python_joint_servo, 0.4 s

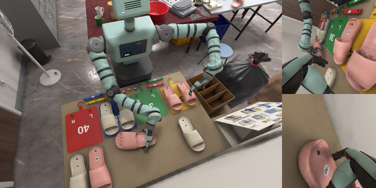R joints 69 10 -48 52 39 -108 85, 642 -99 818, -7 -43 -90, 97 -22 3, 81, tips 13 -19 99, 17 94 102, 4 97 100. L joints 38 92 -39 105 140 -53 -77, 479 344 926, 42 -1 -91, -1 100 -1, 81, tips 13 15 101, 18 -93 102, 4 -94 103. Torso joints 222. Base. Camera 804 -175 1715, -48 16 -86, 31 95 0
right.servo_j([1.207, 0.167, -0.830, 0.909, 0.675, -1.876, 1.492])
right.gripper.move(0.081)
right.move_thumb(0.013, -0.019, 0.099)
right.move_index(0.017, 0.094, 0.102)
right.move_middle(0.004, 0.097, 0.100)
left.servo_j([0.655, 1.614, -0.673, 1.839, 2.439, -0.927, -1.337])
left.gripper.move(0.081)
left.move_thumb(0.013, 0.015, 0.101)
left.move_index(0.018, -0.093, 0.102)
left.move_middle(0.004, -0.094, 0.103)
torso.move(0.222)
base.move(0.000, 0.000, 0.000)

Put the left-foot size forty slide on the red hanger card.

right.servo_j([1.205, 0.164, -0.837, 0.898, 0.666, -1.855, 1.490])
right.move_thumb(0.013, -0.016, 0.100)
right.move_index(0.018, 0.091, 0.101)
right.move_middle(0.004, 0.095, 0.102)
left.move_index(0.018, -0.094, 0.102)
left.move_middle(0.004, -0.095, 0.102)
